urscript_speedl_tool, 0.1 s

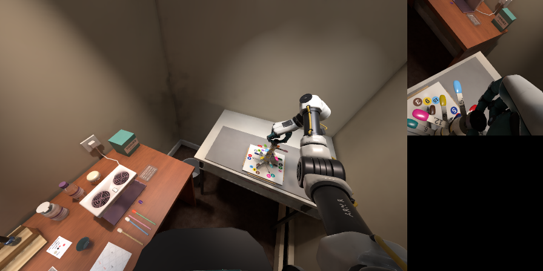R 373 535 469, 0 100 0, -100 0 9, 11, tips 17 28 107, 18 64 108, 7 45 62, -10 43 55, -22 42 51. Base. Camera 1516, 0 72 70, 100 0 0

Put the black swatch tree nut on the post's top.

speedl(in_tool([0.001, 0.000, 0.020, 0.00, 0.00, 0.00]), a=5)
rq_move(255)
set_thumb([0.000, 0.000, 0.000])
set_index([0.000, 0.000, 0.000])
set_middle([0.000, 0.000, 0.000])
set_ring([0.000, 0.000, 0.000])
set_little([0.000, 0.000, 0.000])
set_base([0.000, 0.000, 0.00])
